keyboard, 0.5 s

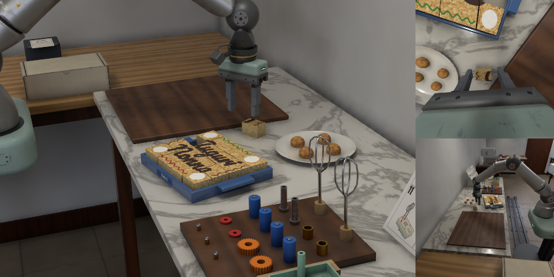R 59 563 1530, -2 100 0, -78 -1 62, 58. Base. Camera 1441, -2 38 92, 100 5 0

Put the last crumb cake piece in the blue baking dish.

> d17 f12 w14 e2 l1
